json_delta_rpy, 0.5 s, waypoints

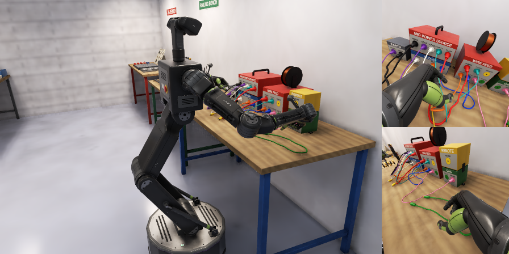R 495 -291 932, -34 59 -74, 86 50 0, 18, tips 15 23 124, 15 70 125, 6 43 74, -10 40 66, -21 39 59. L 459 344 1020, 42 -65 -63, -85 -53 -1, 18, tips 15 -23 124, 15 -70 126, 6 -43 74, -10 -40 66, -21 -39 60. Base. Camera -376 -1449 1457, 28 90 -34, 95 -31 -5

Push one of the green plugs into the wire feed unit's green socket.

{"right": {"position": {"x": 2.9, "y": 9.5, "z": 1.8}, "rotation": {"roll": -0.5, "pitch": 0.1, "yaw": 0.3}, "thumb": {"thumb_x": -0.2, "thumb_y": -0.3, "thumb_z": 0.2}, "index": {"index_x": -0.3, "index_y": 0.5, "index_z": 0.0}, "middle": {"middle_x": -0.4, "middle_y": 0.0, "middle_z": -0.1}, "ring": {"ring_x": 0.0, "ring_y": 0.0, "ring_z": 0.5}, "little": {"little_x": -0.3, "little_y": 0.0, "little_z": -0.9}}, "left": {"position": {"x": 2.9, "y": 9.7, "z": -4.6}, "rotation": {"roll": -0.5, "pitch": 0.0, "yaw": 0.0}, "thumb": {"thumb_x": 0.2, "thumb_y": -1.0, "thumb_z": -0.6}, "index": {"index_x": -0.2, "index_y": -0.3, "index_z": 0.0}, "middle": {"middle_x": -0.1, "middle_y": 0.2, "middle_z": -0.7}, "ring": {"ring_x": -0.3, "ring_y": 0.0, "ring_z": -0.9}, "little": {"little_x": 0.3, "little_y": -0.1, "little_z": -0.8}}, "base": {"forward": 33.4, "left": 113.2, "turn_left": 2.0}}
